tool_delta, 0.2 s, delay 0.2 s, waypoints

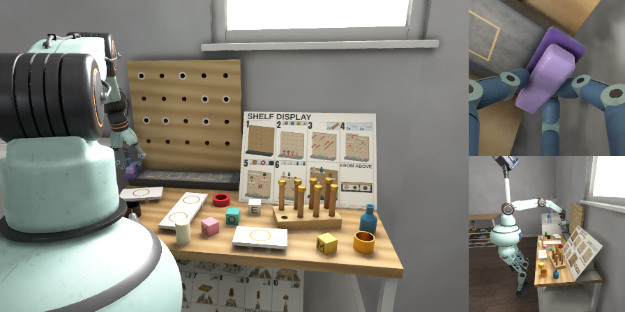R -389 439 1154, 8 98 16, -99 5 15, 23, tips 0 -26 146, 11 11 143, -11 11 143. Base. Camera 502, -1 33 94, 100 2 0

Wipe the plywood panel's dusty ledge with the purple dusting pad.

R502450506501500500485t500508497i501496500m499496500 B500500500
